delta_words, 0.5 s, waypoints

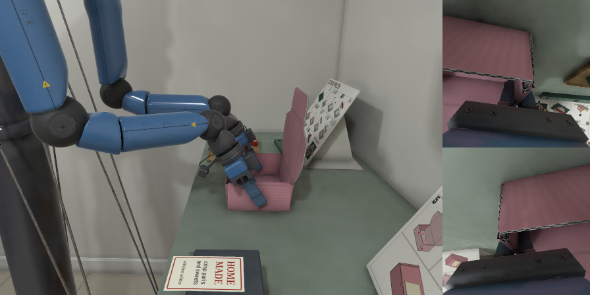R 92 365 712, 54 84 -7, 9 3 100, 14. L 111 363 943, 54 84 -2, 7 -3 100, 13. Base. Camera 401, 0 31 95, 100 1 0

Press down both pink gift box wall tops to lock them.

R down 22 away 2 tipnear 1 cw 1 close 3 L down 24 near 1 tipaway 1 ccw 2 close 1
